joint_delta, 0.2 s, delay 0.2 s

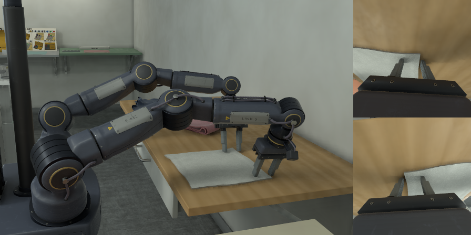R joints -14 75 -81 33 74 101 73, 661 -183 887, -6 35 -94, -100 0 6, 45. L joints -8 68 17 34 -15 83 108, 653 24 886, -6 -34 -94, 100 0 -6, 45. Torso joints 435. Base. Camera 84 -1078 1354, 30 91 -28, 95 -30 3

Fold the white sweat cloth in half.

R487498496523496491487497 L501499500504500499500498 B500500500
